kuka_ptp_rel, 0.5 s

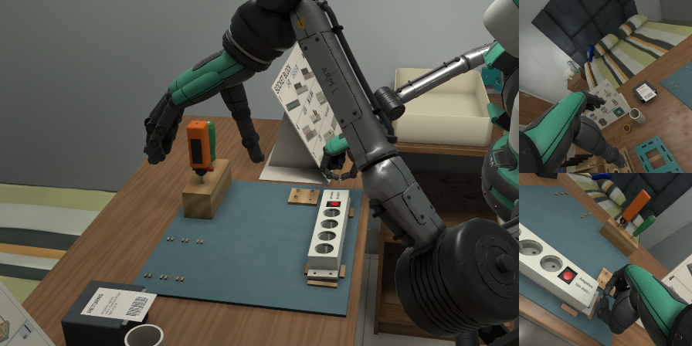R joints 83 100 -104 127 50 -37 42, 389 -375 79, 1 0 -100, 100 5 1, 0, tips 18 35 106, 19 54 108, 6 44 67, -10 41 59, -21 41 54. L joints 93 56 -43 98 72 -105 31, 495 299 463, 1 -1 -100, -100 0 -1, 96, tips 15 12 123, 21 -106 124, 4 -106 125, -13 -107 122, -28 -104 102. Torso joints 299. Base. Camera 287 948 775, 20 -87 -45, -98 -20 -3

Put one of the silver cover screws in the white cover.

R: PTP_REL {A1 -2.42, A2 -1.91, A3 -3.78, A4 -1.29, A5 -9.72, A6 2.88, A7 9.51}
L: PTP_REL {A1 -0.04, A2 0.24, A3 0.15, A4 0.28, A5 0.17, A6 -0.05, A7 0.08}
